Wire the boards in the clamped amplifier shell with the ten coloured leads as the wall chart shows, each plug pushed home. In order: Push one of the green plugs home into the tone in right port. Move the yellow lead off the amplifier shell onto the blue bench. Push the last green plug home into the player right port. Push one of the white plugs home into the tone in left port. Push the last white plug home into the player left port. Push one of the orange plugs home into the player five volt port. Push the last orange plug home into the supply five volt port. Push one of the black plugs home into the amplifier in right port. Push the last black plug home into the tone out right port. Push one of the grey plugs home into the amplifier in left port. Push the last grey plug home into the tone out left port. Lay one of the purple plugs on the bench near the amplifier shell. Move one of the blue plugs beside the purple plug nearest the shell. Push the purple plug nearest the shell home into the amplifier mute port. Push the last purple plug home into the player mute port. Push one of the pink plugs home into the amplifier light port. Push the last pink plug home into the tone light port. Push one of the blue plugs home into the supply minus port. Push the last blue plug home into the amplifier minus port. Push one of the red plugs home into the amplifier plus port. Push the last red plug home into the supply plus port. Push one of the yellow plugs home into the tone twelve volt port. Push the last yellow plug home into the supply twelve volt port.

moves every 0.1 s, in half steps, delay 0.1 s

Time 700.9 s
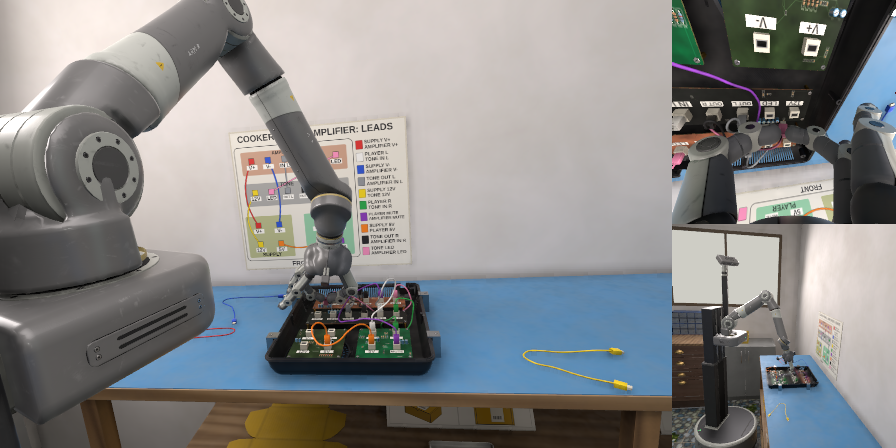C511 R485589471486593533402483506004t500484659i530603674m500512661r470595677e452440418

R504506499498504487500
R497504501500502489500t500506496m500490494
Rt500505497m500491495
hold
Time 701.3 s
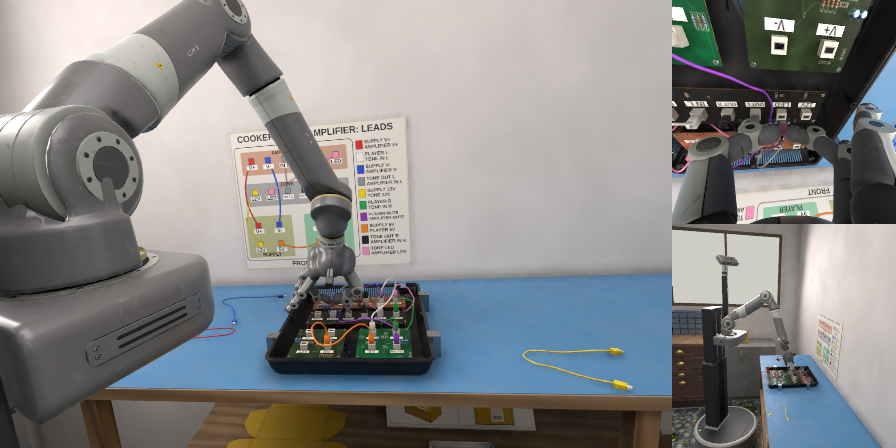C511 R488590470492594533401489509004t500484659i530603674m500512661r470594677e451441419

R500500500
hold
hold
R503506499501500503500
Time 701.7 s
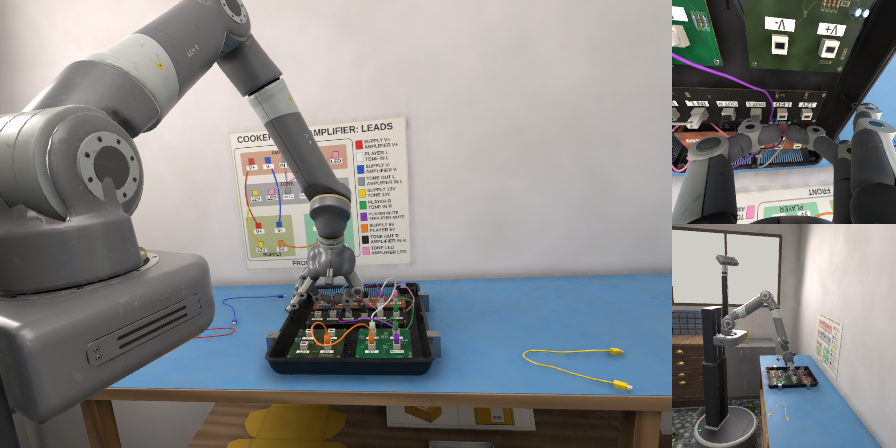C511 R488590470493594533401489509004t500484659i530603674m500512661r470594677e451441419

R503510499501500504500
R500510500
R500508500499498502500
R500506500
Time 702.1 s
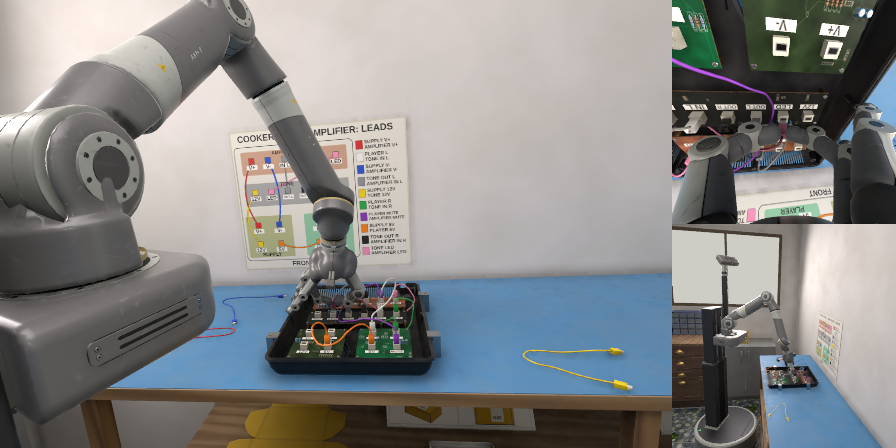C511 R488592470491594533401487509004t500484659i530603674m500512661r470594677e452442419

R500506500
R500506500
Rt500507496m500489494
Rt500508495m500488493
